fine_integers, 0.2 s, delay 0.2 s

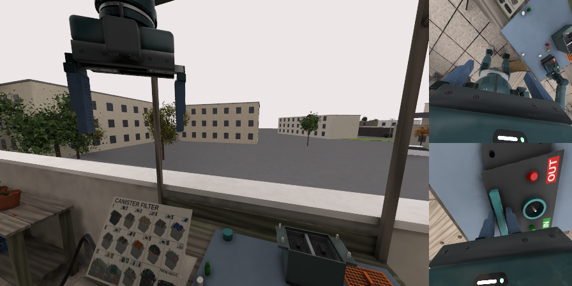R 181 -540 56, 0 0 -100, 81 -59 0, 24. L 352 20 607, 0 0 -100, 0 -100 0, 110. Base. Camera 118 -27 608, 95 -29 -14, -29 -96 0
18062,-54019,5606,27997,14219,-31,2363,35174,2039,60666,31407,0,25,11000,0,0,0

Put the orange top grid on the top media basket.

21783,-53273,11299,28000,14218,-33,2363,35178,2040,60673,31407,0,25,11000,10,18,1
